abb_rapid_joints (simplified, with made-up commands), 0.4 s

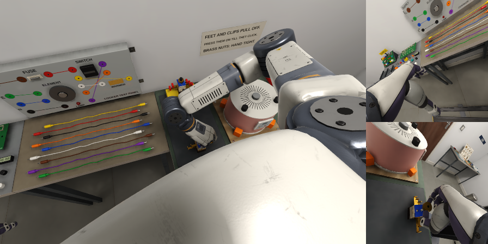R joints 62 46 -106 113 76 -97 -148, 302 -261 874, 0 0 -100, -75 -67 0, 9, tips 17 30 106, 18 63 108, 6 45 63, -10 43 56, -22 41 51. L joints 44 97 -98 133 -1 -36 90, 319 380 932, 0 0 -100, -100 0 0, 96, tips 15 12 123, 21 -106 124, 4 -106 125, -13 -107 122, -28 -104 102. Torso joints 830. Base. Head -34 60. Camera 105 -37 1524, 41 -28 -87, -56 -83 0
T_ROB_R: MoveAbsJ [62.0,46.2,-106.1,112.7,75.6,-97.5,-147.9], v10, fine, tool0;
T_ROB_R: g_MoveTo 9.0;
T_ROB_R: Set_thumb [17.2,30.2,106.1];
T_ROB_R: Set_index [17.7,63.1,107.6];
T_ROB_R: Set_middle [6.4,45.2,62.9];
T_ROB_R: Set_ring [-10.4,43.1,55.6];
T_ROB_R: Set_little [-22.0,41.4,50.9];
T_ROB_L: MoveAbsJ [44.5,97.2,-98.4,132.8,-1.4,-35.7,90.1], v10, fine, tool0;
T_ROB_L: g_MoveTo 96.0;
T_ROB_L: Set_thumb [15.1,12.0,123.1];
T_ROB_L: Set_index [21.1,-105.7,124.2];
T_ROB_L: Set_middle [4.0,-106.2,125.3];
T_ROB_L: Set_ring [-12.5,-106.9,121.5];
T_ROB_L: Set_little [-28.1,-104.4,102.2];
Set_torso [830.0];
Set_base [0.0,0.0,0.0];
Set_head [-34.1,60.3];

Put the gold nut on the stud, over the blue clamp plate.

T_ROB_R: MoveAbsJ [61.3,45.2,-106.3,111.4,75.4,-97.3,-147.8], v20, fine, tool0;
T_ROB_R: g_MoveTo 0.0;
T_ROB_R: Set_thumb [19.0,44.2,99.8];
T_ROB_R: Set_index [20.2,48.7,100.6];
T_ROB_R: Set_middle [6.4,44.6,62.9];
T_ROB_R: Set_ring [-10.2,42.6,55.7];
T_ROB_R: Set_little [-21.4,40.9,51.2];
T_ROB_L: MoveAbsJ [44.5,97.2,-98.4,132.9,-1.5,-35.7,90.2], v10, fine, tool0;
Set_base [0.1,0.2,0.0];
Set_head [-34.2,60.2];
